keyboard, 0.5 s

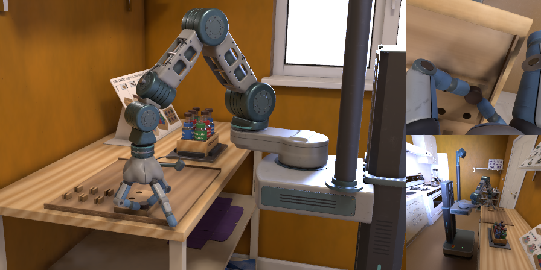R -149 522 1214, 0 100 0, -73 0 -68, 24, tips 0 -21 126, 121 0 140, 0 22 126, -120 0 142. Base. Camera 1331, 0 25 97, 100 -1 0

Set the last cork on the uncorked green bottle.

> r11 x15 index -9 0 6 ring 9 0 6
